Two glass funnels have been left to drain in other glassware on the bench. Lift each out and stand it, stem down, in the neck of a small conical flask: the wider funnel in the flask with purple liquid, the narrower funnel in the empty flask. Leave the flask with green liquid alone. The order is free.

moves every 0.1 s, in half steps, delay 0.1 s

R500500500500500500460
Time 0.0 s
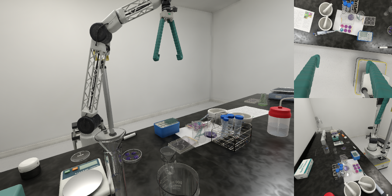C511 R540485505500600500414500449190e421428514

R496500488500500500460
R490502468498502500460
R481504440498502498460
R473506416496502498460
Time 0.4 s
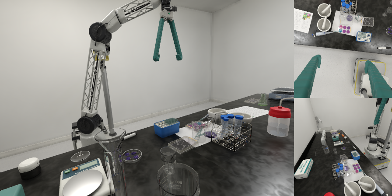C511 R539486498500600499413500450172e419428513

R467506400494504498460
R469508398494504496460
R469508396492504496460
R467508394492504498460
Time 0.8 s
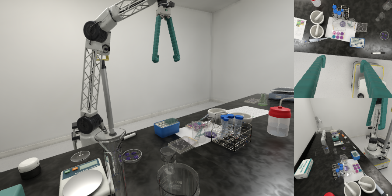C511 R532488477503600497412501452136e411426508

R469510394492504498460
R469508394490504498460
R467506396490504498460
R467508396490504500500
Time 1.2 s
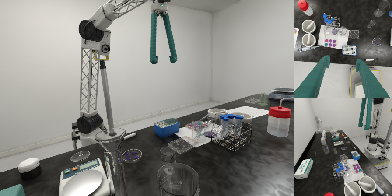C511 R526490454505600494411501455100e407425504

R467508396490504500500
R469508398490506498500
R467508396
R467508396492504500500
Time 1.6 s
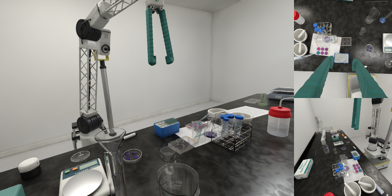C511 R519491432506599491409501458078e404425500

R469510394490504500500
R469508396490504498500
R469508396490504498500
R469508396490504500500
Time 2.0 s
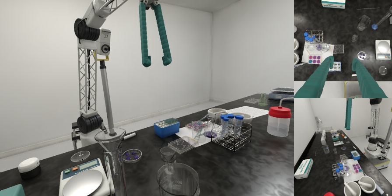C511 R512493409507599487408502460078e404425494

R469508396490504500500
R471510394490506500500
R469508396490506500500
R469510396492504500500
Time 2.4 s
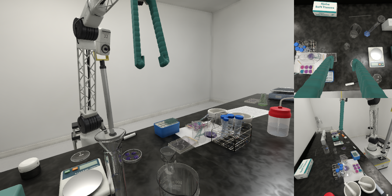C511 R506495387508598483407501463078e405427487

R467508394492504498500
R469510394490504498500
R469506398490504500500
R469508396490504500500
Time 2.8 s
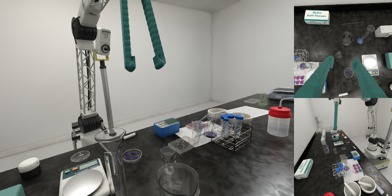C511 R499497365509597479406501466078e406429479

R469510394492506500500
R467506396492506500500
R471510396490504500500
R469510398490504500500
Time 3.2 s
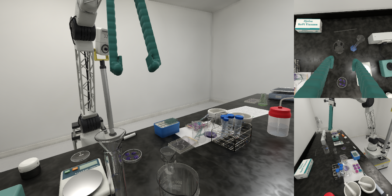C511 R493499342509596475405501469078e408432467

R469510398490504500500
R469516394492506500500
R469522400492506498500
R471532406492504498500
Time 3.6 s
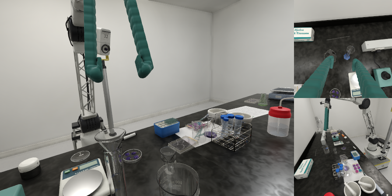C511 R486503320509595471404501472078e410437455

R477530424492504500500
R485530448
R492520472494502500500
R496508490
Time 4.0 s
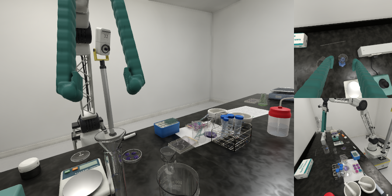C511 R482509308509594469404501473078e410440449

hold
hold
R502504500
R504514496
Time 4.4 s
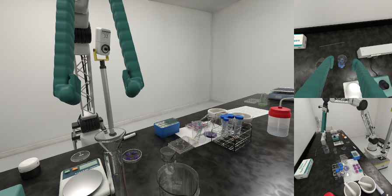C511 R482509307509594467404500474078e409439450

R506528490
R510542484
R510550482
R508552482
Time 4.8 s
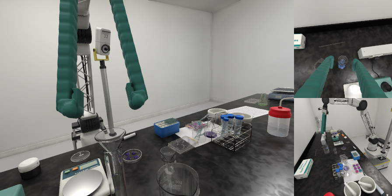C511 R484517304509594467404500474078e411440448

R504544484
R502534488
R502524492
R502512496
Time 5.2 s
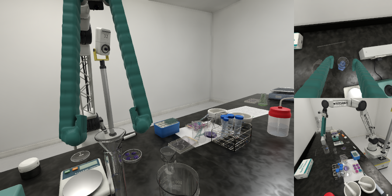C511 R485525302509594467404500474078e411441447

hold
hold
R500498500500500500467
hold
hold
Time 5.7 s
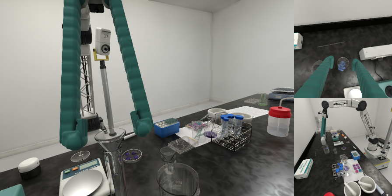C511 R485526302509594467404500474078e411441447

hold
hold
hold
hold
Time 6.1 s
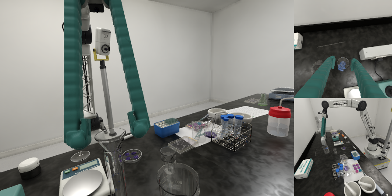C511 R485526302509594467404500474057e411441447

hold
hold
hold
hold
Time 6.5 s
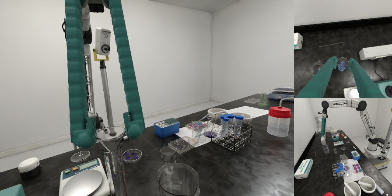C511 R485526301509594467404500474048e411441447

R500500500500500500497
R500500500500500500497
R500500500500500500497
R500500500500500500497
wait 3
R498482500
R498462502
R500440502
R500432502
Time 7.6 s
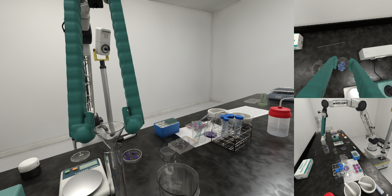C511 R485520302509594467404500474047e412441446

R500440500
R500458500
R500478500
hold
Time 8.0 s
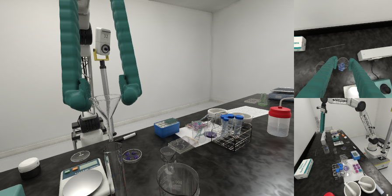C511 R485509302509594467404500474047e413443444

hold
hold
R516500516
R532500536500504500500
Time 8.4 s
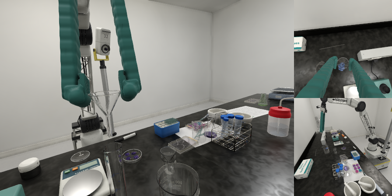C511 R486509303509594467404500474047e413442445

R551500561500506500500
R565504575500506500500
R573504583500508500500
R573502587502508500500
